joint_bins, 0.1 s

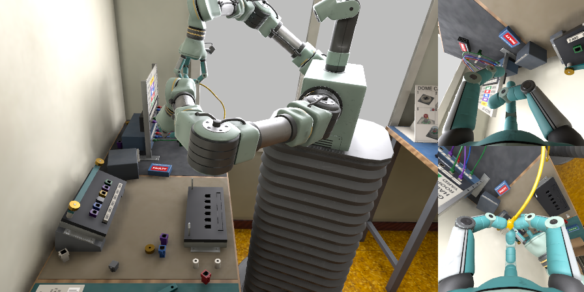R joints 127 -2 -102 73 153 -97 -29, 488 108 381, 14 11 -98, -64 77 -1, 13, tips 0 -16 132, 12 7 132, -13 7 132. L joints 99 65 -93 122 104 -67 -8, 506 232 235, 44 -39 -81, 2 90 -43, 31, tips 0 -29 102, 18 -11 146, -18 -10 147. Torso joints 414. Base. Camera 41 1024 697, 29 -83 -48, -93 -35 5

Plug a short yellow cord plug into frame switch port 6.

128 128 128 128 128 128 128 0 128 128 128 128 128 128 128 128 128 128 128 128 128 128 128 128 55 128 128 128 128 128 128 128 128 128 128 128 128 128
